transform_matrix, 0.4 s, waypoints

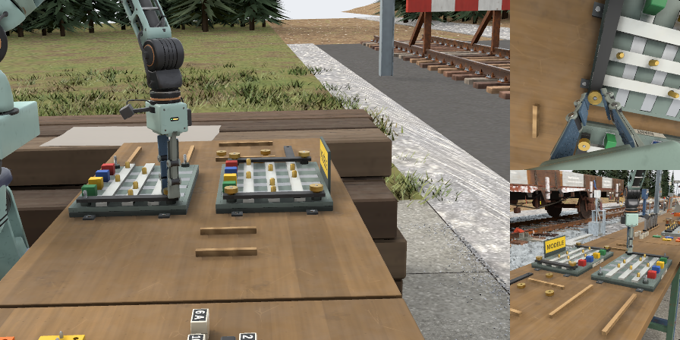R 415 -1 60, 0 0 -100, -44 90 0, 28. Base. Camera 573 -1440 439, 2 97 -24, 100 -2 -2
matrix: -0.898 -0.440 0.000 0.415 -0.440 0.898 -0.001 -0.001 0.000 -0.001 -1.000 0.060; gripper: 0.028
base: 0.000 0.000 0.000

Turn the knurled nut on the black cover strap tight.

matrix: -0.893 -0.449 0.010 0.415 -0.449 0.893 -0.006 -0.001 -0.007 -0.010 -1.000 0.060; gripper: 0.043
